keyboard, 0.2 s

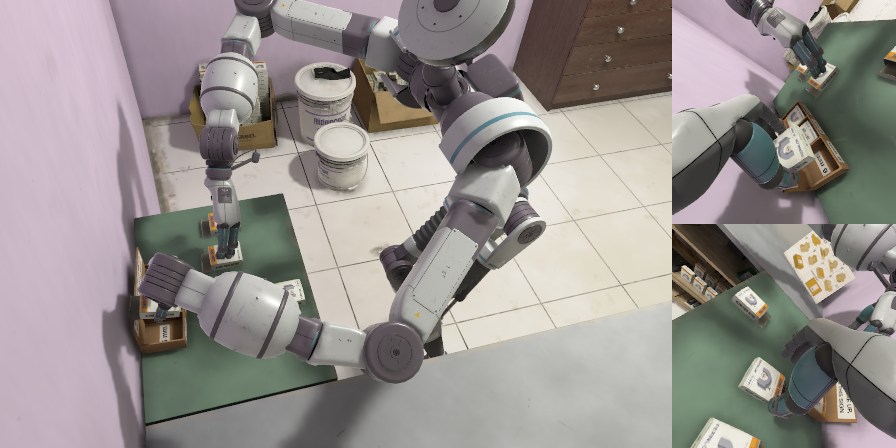R -261 1152 976, -22 97 -6, 26 0 -97, 78, tips 21 9 153, 30 107 155, 6 107 155. L -365 1087 737, -34 94 -6, 18 0 -98, 62, tips 22 -15 153, 30 -97 155, 6 -98 154. Base. Camera 2036, 2 74 67, 100 -3 0

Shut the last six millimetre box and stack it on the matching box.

R> f17 L> a3 f9 l1 x15
